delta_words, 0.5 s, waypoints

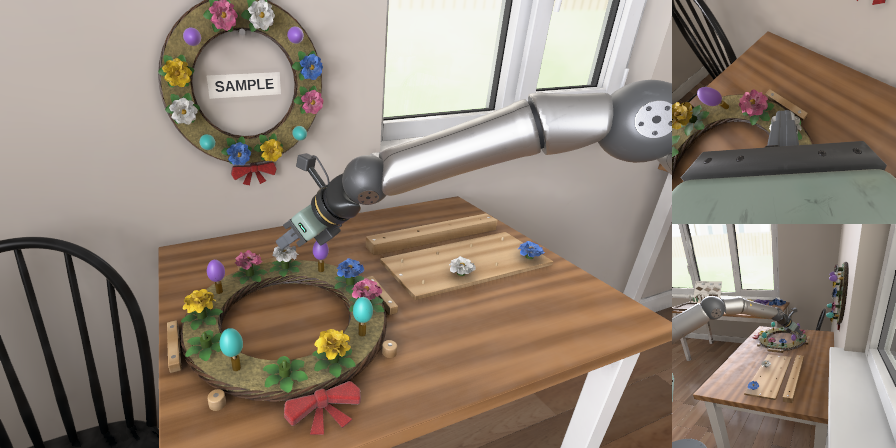R -98 376 679, -65 67 34, 47 1 88, 0. Base. Camera 454, 0 45 89, 100 0 0

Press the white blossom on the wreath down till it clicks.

R right 1 up 14 near 1 tipnear 1 tipright 1 open 1 B500500500
